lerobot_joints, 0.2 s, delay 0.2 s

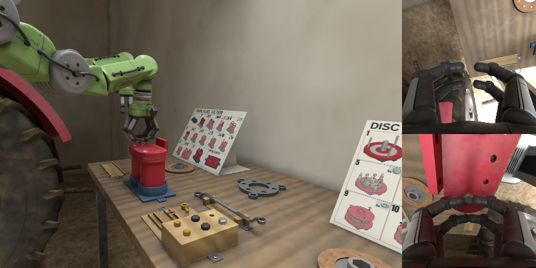R joints -33 7 44 55 142 129 -22, 474 99 959, -3 13 -99, -98 -19 0, 11, tips 19 -14 131, 18 13 131, -18 5 130, -18 -7 130. L joints 30 14 61 30 50 -134 96, 529 458 1032, 0 0 -100, -24 -97 0, 15, tips 19 15 131, 18 -16 131, -18 -15 131, -18 16 131. Torso joints 822. Base. Camera 195 -734 1109, 54 83 -14, 84 -54 2
{"right_j1.pos": -33.2, "right_j2.pos": 6.9, "right_j3.pos": 43.8, "right_j4.pos": 54.9, "right_j5.pos": 141.5, "right_j6.pos": 128.6, "right_j7.pos": -22.2, "right_grip.pos": 9, "right_thumb_x.pos": 19.0, "right_thumb_y.pos": -13.9, "right_thumb_z.pos": 130.7, "right_index_x.pos": 18.4, "right_index_y.pos": 13.1, "right_index_z.pos": 131.1, "right_middle_x.pos": -18.4, "right_middle_y.pos": 4.6, "right_middle_z.pos": 130.0, "right_ring_x.pos": -18.4, "right_ring_y.pos": -7.0, "right_ring_z.pos": 129.7, "left_j1.pos": 30.2, "left_j2.pos": 14.3, "left_j3.pos": 61.0, "left_j4.pos": 30.4, "left_j5.pos": 50.0, "left_j6.pos": -134.3, "left_j7.pos": 96.1, "left_grip.pos": 12, "left_thumb_x.pos": 18.7, "left_thumb_y.pos": 15.5, "left_thumb_z.pos": 130.7, "left_index_x.pos": 18.4, "left_index_y.pos": -15.5, "left_index_z.pos": 131.0, "left_middle_x.pos": -18.4, "left_middle_y.pos": -15.4, "left_middle_z.pos": 130.6, "left_ring_x.pos": -18.4, "left_ring_y.pos": 15.7, "left_ring_z.pos": 130.8, "t1.pos": 821.8, "forward.pos": 0.0, "left.pos": 0.0, "turn_left.pos": 0.0}

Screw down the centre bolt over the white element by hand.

{"right_j1.pos": -34.2, "right_j2.pos": 7.6, "right_j3.pos": 37.8, "right_j4.pos": 62.6, "right_j5.pos": 139.1, "right_j6.pos": 125.6, "right_j7.pos": 23.9, "right_grip.pos": 0, "right_thumb_x.pos": 19.0, "right_thumb_y.pos": -11.9, "right_thumb_z.pos": 129.7, "right_index_x.pos": 18.4, "right_index_y.pos": 10.1, "right_index_z.pos": 130.1, "right_middle_x.pos": -18.4, "right_middle_y.pos": 1.6, "right_middle_z.pos": 129.0, "right_ring_x.pos": -18.4, "right_ring_y.pos": -4.0, "right_ring_z.pos": 128.7, "left_j1.pos": 30.1, "left_j2.pos": 14.3, "left_j3.pos": 61.0, "left_j4.pos": 30.4, "left_j5.pos": 49.9, "left_j6.pos": -134.4, "left_j7.pos": 96.1, "left_grip.pos": 12, "left_thumb_x.pos": 18.7, "left_thumb_y.pos": 15.9, "left_thumb_z.pos": 130.7, "left_index_x.pos": 18.4, "left_index_y.pos": -15.6, "left_index_z.pos": 130.9, "left_middle_x.pos": -18.4, "left_middle_y.pos": -14.7, "left_middle_z.pos": 130.6, "left_ring_x.pos": -18.4, "left_ring_y.pos": 15.8, "left_ring_z.pos": 130.8, "t1.pos": 821.8, "forward.pos": 0.0, "left.pos": -0.1, "turn_left.pos": 0.0}
